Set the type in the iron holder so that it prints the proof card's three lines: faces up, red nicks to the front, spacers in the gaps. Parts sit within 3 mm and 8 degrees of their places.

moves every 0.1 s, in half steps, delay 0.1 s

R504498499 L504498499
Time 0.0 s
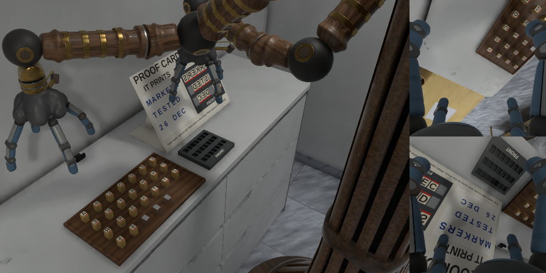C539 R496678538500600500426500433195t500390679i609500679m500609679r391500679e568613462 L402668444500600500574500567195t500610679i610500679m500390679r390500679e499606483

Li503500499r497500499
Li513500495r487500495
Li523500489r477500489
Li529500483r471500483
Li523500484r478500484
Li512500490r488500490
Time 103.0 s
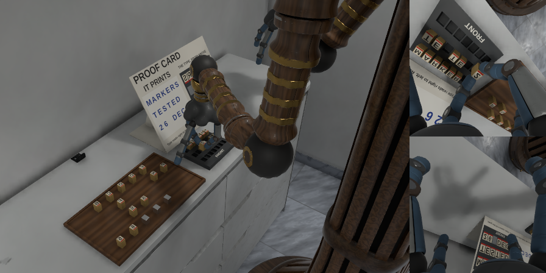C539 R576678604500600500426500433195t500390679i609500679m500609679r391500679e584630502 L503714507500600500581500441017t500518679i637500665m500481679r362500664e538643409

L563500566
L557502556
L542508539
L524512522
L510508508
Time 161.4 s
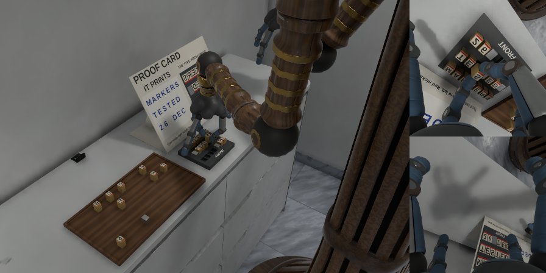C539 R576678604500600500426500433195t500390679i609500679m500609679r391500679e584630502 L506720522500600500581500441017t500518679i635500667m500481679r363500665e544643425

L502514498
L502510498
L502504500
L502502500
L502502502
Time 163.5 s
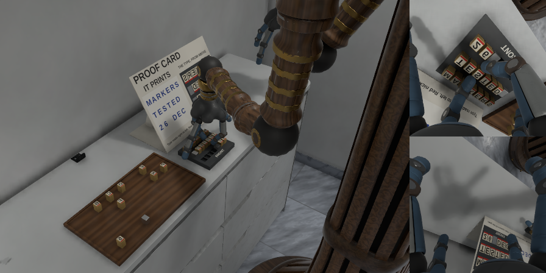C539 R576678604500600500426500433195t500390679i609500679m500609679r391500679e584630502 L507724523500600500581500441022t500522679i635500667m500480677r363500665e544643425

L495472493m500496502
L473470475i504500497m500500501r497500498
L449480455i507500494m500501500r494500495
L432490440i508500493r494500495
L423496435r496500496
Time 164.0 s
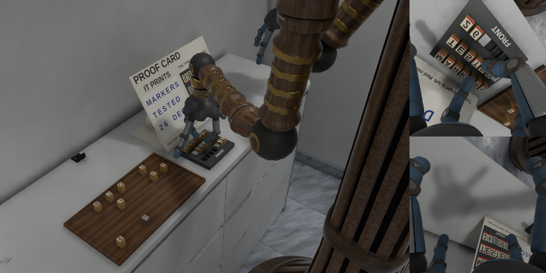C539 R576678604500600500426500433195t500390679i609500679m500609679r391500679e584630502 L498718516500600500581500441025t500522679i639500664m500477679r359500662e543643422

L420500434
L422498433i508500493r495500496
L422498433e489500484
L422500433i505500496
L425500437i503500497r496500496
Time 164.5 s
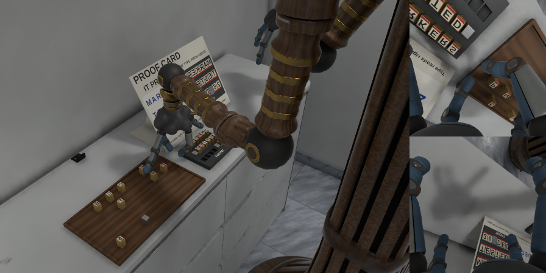C539 R576678604500600500426500433195t500390679i609500679m500609679r391500679e584630502 L476718498501600500581500441025t500522679i644500659m500477679r357500660e539643415

L423498435
L423498435i501500499
L422498433r496500496
L422498433r497500497
L425498435
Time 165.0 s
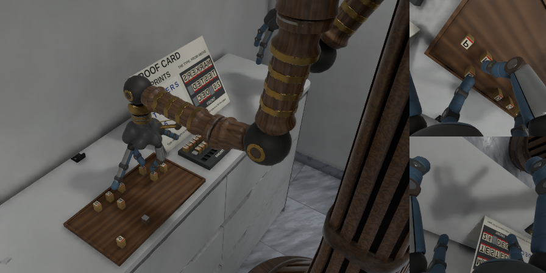C539 R576678604500600500426500433195t500390679i609500679m500609679r391500679e584630502 L454718480501600501581499441025t500522679i646500657m500477679r357500661e539643418

L430500440
L435502447r497500497e489490569
L452506460e486490557
L473508477r497500497e489492537
L490506488r497500497e495496517
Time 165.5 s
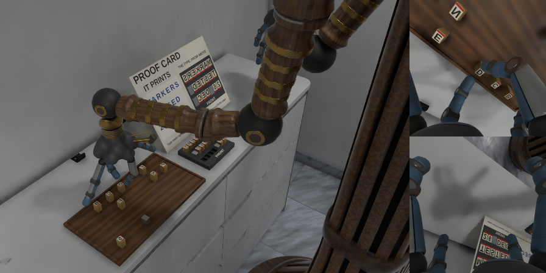C539 R575678604500600500426500433195t500390679i609500679m500609679r391500679e584630502 L437719466501600501581500441025t500522679i646500658m500477679r359500662e536641433

Lr497500497
Lr497500497
Lr497500497
L502498500r497500497
Lr496500496
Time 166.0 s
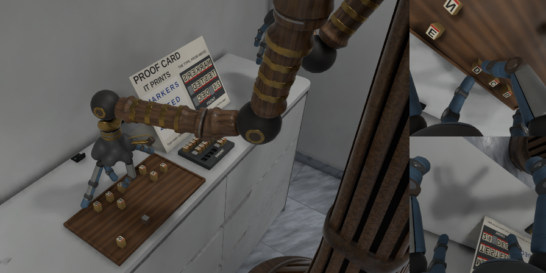C539 R576678604500600500426500433195t500390679i609500679m500609679r391500679e584630502 L436720465500600500581500441025t500522679i646500658m500477679r362500665e536641434

L502504500
L504516499r494500495
L506520497
L504516497
L504510499r495500496
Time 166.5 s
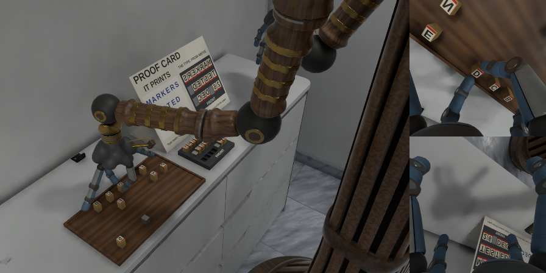C539 R575678604500600500426500433195t500390679i609500679m500609679r391500679e584630502 L436723465500600500581500441025t500522679i646500658m500477679r361500664e535641434

Lr495500496
L502498500r495500496
Lt500496500m500503500r496500496
Lt500494500m500505500r497500497
Lm500505500
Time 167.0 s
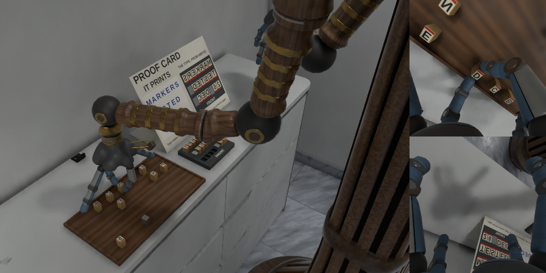C539 R576678604500600500426500433195t500390679i609500679m500609679r391500679e584630502 L436724465500600500581500441022t500520679i646500658m500478679r356500659e535641435

Lt500498499m500503499r499500499
L502496500t500498498i496500503m500504498r503500503
L502482500t500496498i495500504m500505498r506500505
L506466501i494500505
L525454512i495500504
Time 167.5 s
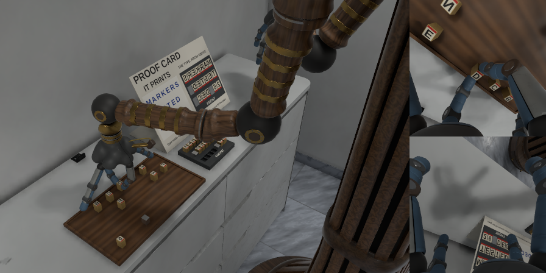C539 R575678604500600500426500433195t500390679i609500679m500609679r391500679e584630502 L436722465500600500581500441017t500517679i642500661m500481679r358500661e535641434

L546450526r503500502
L568468538
L585490549
L590498554
L590500554
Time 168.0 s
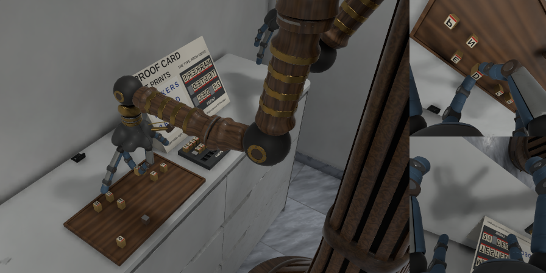C539 R576678604500600500426500433195t500390679i609500679m500609679r391500679e584630502 L452714475499600499581500441016t500517679i638500664m500481680r362500664e538643417

L592500556
L592500556e494498471
L592500556
L592500556
L592498554
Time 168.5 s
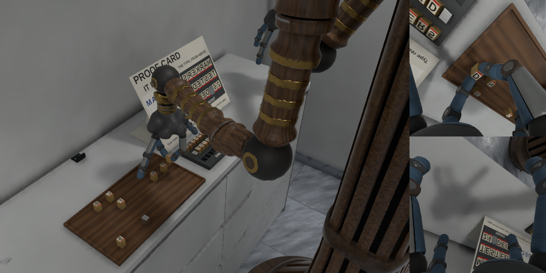C539 R575678604500600500426500433195t500390679i609500679m500609679r391500679e584630503 L476714490499600500581500441016t500517679i638500664m500481680r362500664e537642405

L592498556
L590500556
L590500554
L585500551
L576502545
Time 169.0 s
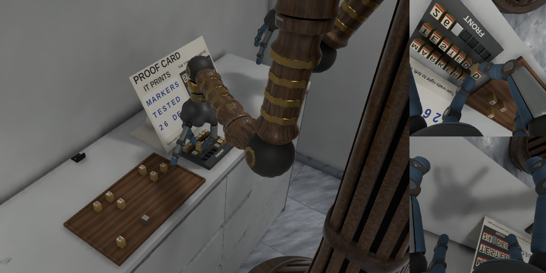C539 R576678604500600500426500433195t500390679i609500679m500609679r391500679e584630502 L501714506500600500581500441016t500517679i638500664m500481680r362500664e539643408

L555508532
L534512520
L516508507
hold
Lt500498499i499500501m500506497r501500501
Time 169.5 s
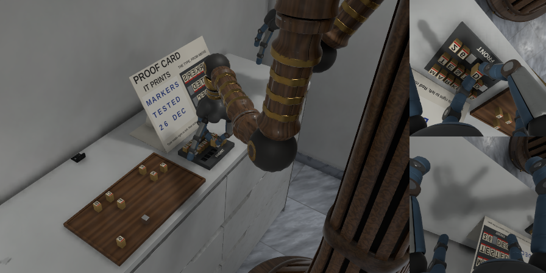C539 R576678604500600500426500433195t500390679i609500679m500609679r391500679e584630502 L511716513500600500581500441016t500517679i638500664m500481680r362500664e541643412

hold
L502502498
L502510498
L502520498
L502522498
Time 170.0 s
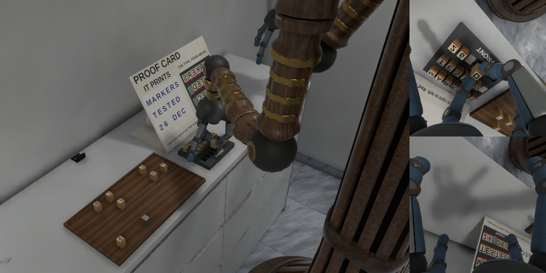C539 R576678604500600500426500433195t500390679i609500679m500609679r391500679e584630502 L511718512500600500581500441016t500517679i637500665m500481679r363500665e541643412

L502518498
L502514498
L502512500
hold
hold
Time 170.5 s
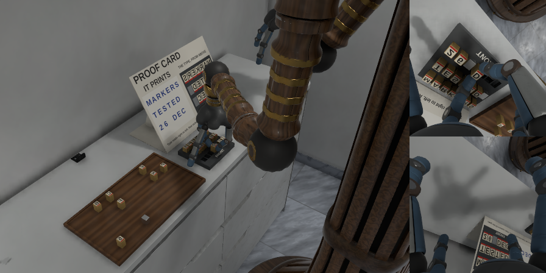C539 R576678604500600500426500433195t500390679i609500679m500609679r391500679e584630502 L512723512500600500581500441016t500517679i637500665m500481679r363500665e541643413

L500498498
hold
L502500498
L502502498
L502506498t500498499m500504498
Lt500499500m500501500
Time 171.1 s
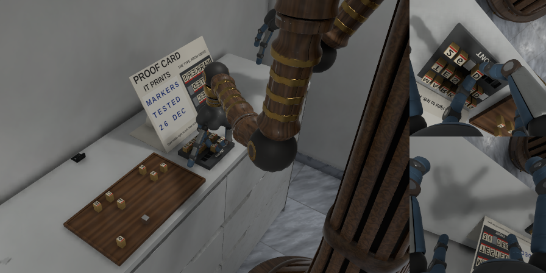C539 R576678604500600500426500433195t500390679i609500679m500609679r391500679e584630502 L511723512500600500581500441016t500517679i637500665m500481679r363500665e541643412

Lt500501500m500499500
Lm500498500
Lt500501499m500497500
Lt500502499m500496500
Lt500503499m500494501
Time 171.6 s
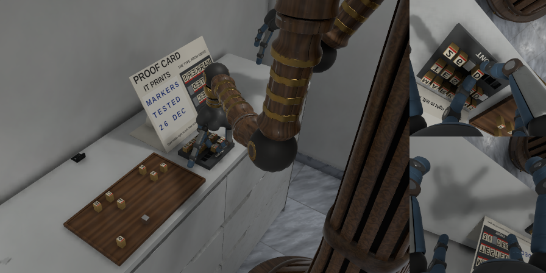C539 R576678604500600500426500433195t500390679i609500679m500609679r391500679e584630502 L511724512500600500581500441019t500520680i637500665m500482678r363500665e541643412

Lt500503500m500493502
L502496498m500492502
L502484498m500492503
L495472497m500492503
L469472485i502500499m500498501r498500499e491498498
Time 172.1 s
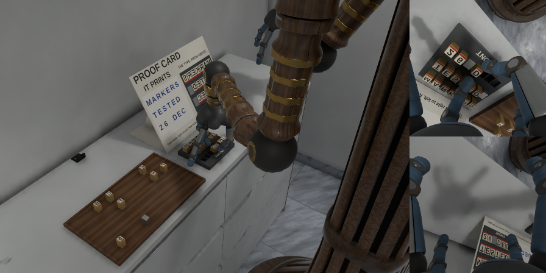C539 R576678604500600500426500433195t500390679i609500679m500609679r391500679e584630502 L511721512500600500581500441029t500523679i637500665m500474680r363500665e541643412

L440480471i505500496m500503499r495500496
L422490462t500499500i506500495m500505499r494500495
L411496458i505500496r494500495
L411498458r495500496
L411498458i505500496
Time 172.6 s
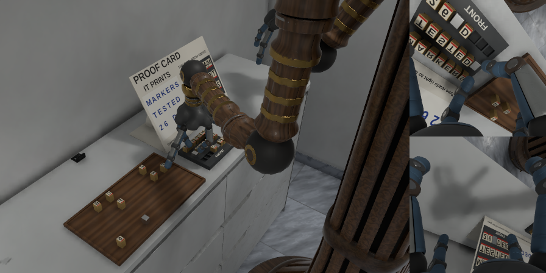C539 R576678604500600500426500433195t500390679i609500679m500609679r391500679e584629502 L492718504501600500581500441025t500522679i642500661m500477679r356500659e539643410

L411500458r499500499
L409498458
L409498458i502500498
L411498460
L417500461r498500498
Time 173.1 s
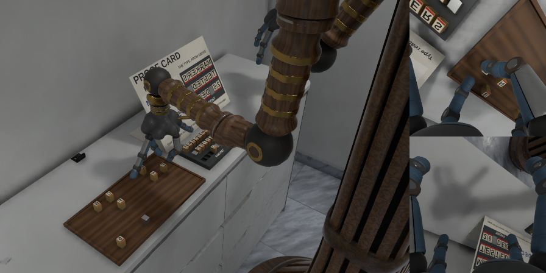C539 R576678604500600500426500433195t500390679i609500679m500609679r391500679e584629502 L466718492501600500581499441025t500522679i644500659m500478679r356500659e540643417

L426502465
L447506475
L469508485
L486506492r497500497
hold
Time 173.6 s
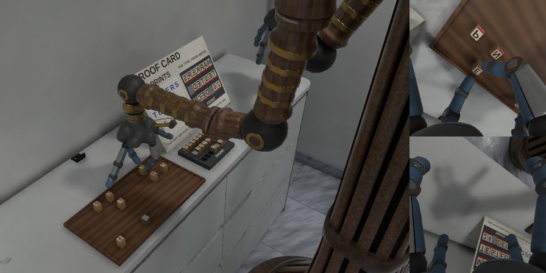C539 R575678604500600500426500433195t500390679i609500679m500609679r391500679e584630502 L451720485501600500581499441025t500522679i644500659m500478679r356500660e539642429

hold
hold
hold
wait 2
L502498502
hold
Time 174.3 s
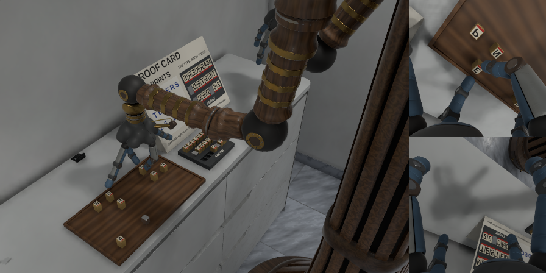C539 R576678604500600500426500433195t500390679i609500679m500609679r391500679e584630502 L451720485500600500581500441025t500522679i644500659m500478679r356500660e539642429

hold
hold
L504510497
L504520497
L504518497e503500514
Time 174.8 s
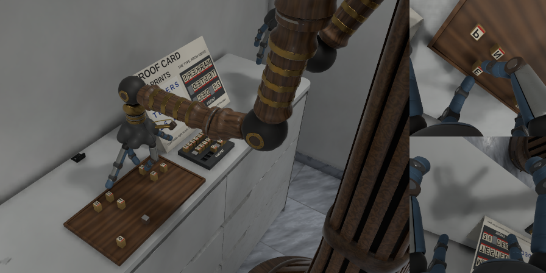C539 R576678604500600500426500433195t500390679i609500679m500609679r391500679e584629502 L451722485500600500581500441025t500522679i644500659m500478679r356500660e539642429

L502512500
L502506500
hold
hold
Lt500494500i502500498m500506500r498500498
hold
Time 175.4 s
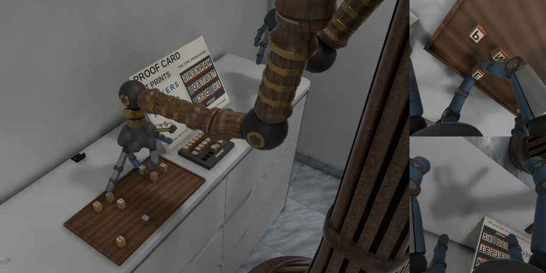C539 R576678604500600500426500433195t500390679i609500679m500609679r391500679e584630502 L451724485500600500581500441024t500522679i644500659m500478679r356500660e539642430

Lt500497499m500503499
Lt500497498i501500499m500504497r499500499
L502490500i499500500r500500499
L502476500i499500501m500505499r501500500
L513462502t500497499m500504499
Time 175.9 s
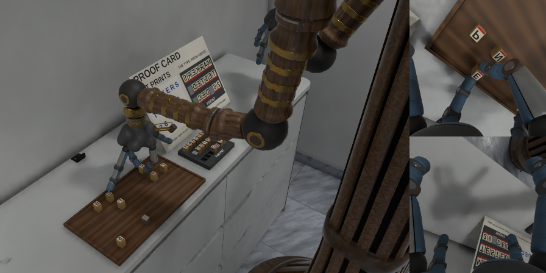C539 R576678604500600500426500433195t500390679i609500679m500609679r391500679e584630502 L451723486500600500581500441017t500518679i641500662m500481679r360500663e539642430

L532450510i501500499r498500498
L557456520
L578478528
L592496534i498500501
L594500537
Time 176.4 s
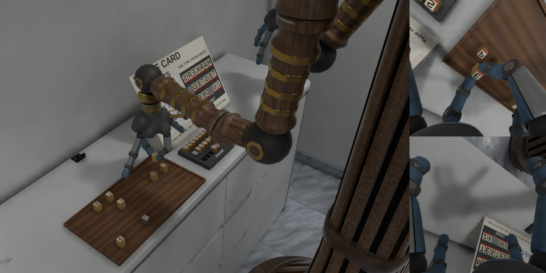C539 R576678604500600500426500433195t500390679i609500679m500609679r391500679e584630502 L464714491499600500581501441017t500518679i640500662m500481680r364500666e539643419

L594500537i497500502
L594500537
L597500539
L596500537
L592500536e496498499
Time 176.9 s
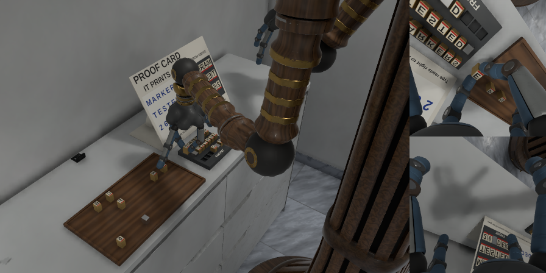C539 R576678604500600500426500433195t500390679i609500679m500609679r391500679e584630502 L490714501499600500581500441017t500518679i637500664m500481680r364500666e539643409

L584502533
L568506526
L546512516
L524512508
hold
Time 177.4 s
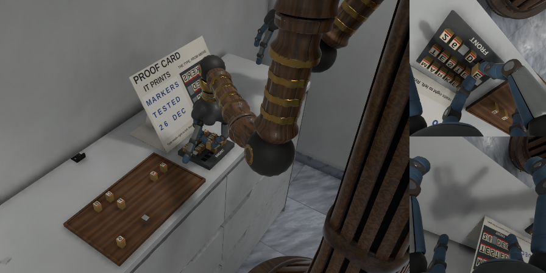C539 R576678604500600500426500433195t500390679i609500679m500609679r391500679e584629502 L508716508500600500581500441017t500518679i637500664m500481680r364500666e539643409

hold
L502498498
hold
L502504498
L502516498
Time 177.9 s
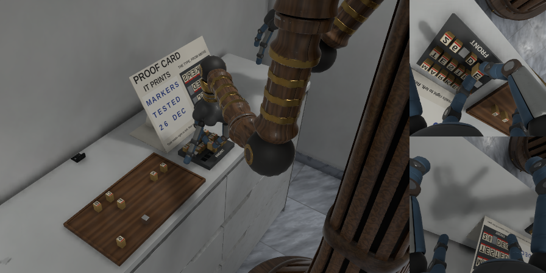C539 R576678604500600500426500433195t500390679i609500679m500609679r391500679e584629502 L509716509500600500581500441017t500518679i637500664m500481680r364500666e539643409

L502522500
L502520500
L502516500
L502514498
L502508498
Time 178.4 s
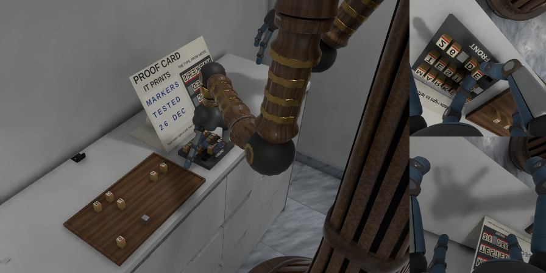C539 R576678604500600500426500433195t500390679i609500679m500609679r391500679e584629502 L509722509500600500581500441016t500518679i637500664m500481680r364500666e539643409

hold
hold
L502502498
L502506498t500498499r496500497
Lt500499500m500501500r499500499
